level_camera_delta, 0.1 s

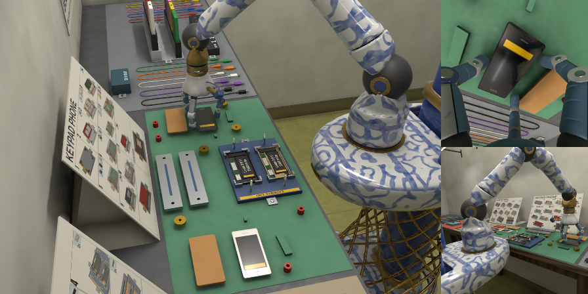R -68 746 1104, 1 100 0, -98 1 -21, 86, tips 0 -51 146, 44 25 147, -44 26 146. Base. Camera 768, -1 62 79, 100 1 0

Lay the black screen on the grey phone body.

R500500500500500500487t500508500i492495500m508495500 B500500500
